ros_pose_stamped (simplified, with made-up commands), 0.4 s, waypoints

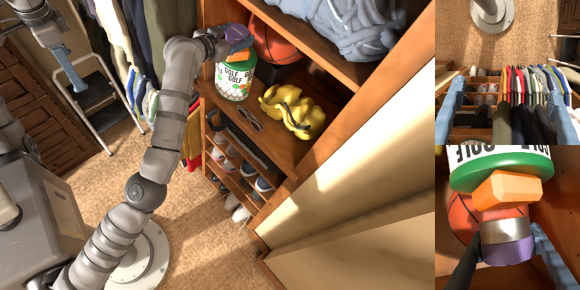R 792 141 1441, 89 30 -35, -32 95 0, 65. L 324 241 1448, 0 0 -100, 0 100 0, 124. Camera 382 -373 2007, 26 36 -90, 86 -52 4
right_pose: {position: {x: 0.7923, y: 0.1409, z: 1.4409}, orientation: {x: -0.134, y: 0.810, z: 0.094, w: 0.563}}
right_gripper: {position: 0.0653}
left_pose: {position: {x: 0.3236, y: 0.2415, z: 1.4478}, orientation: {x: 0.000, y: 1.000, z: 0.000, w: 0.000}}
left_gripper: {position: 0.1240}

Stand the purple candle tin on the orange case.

right_pose: {position: {x: 0.7956, y: 0.1522, z: 1.4358}, orientation: {x: -0.134, y: 0.808, z: 0.094, w: 0.566}}
right_gripper: {position: 0.0538}
left_pose: {position: {x: 0.3236, y: 0.2411, z: 1.4479}, orientation: {x: 0.000, y: 1.000, z: -0.001, w: 0.000}}
